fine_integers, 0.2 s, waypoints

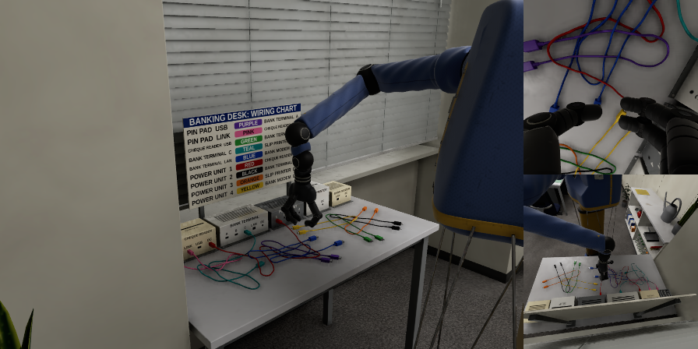R 651 -289 76, 5 -11 -99, 98 -17 6, 25, tips 0 -24 159, 15 23 161, -15 23 160. Camera 118 1081 721, 44 -85 -29, -89 -45 -2
65093,-28852,7580,23159,19525,-510,2493,0,-2430,15854,1517,2325,16058,-1517,2301,15967

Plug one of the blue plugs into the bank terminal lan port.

62997,-31338,6098,24186,18297,-734,2515,0,-2439,15857,1517,2335,16050,-1517,2275,15954
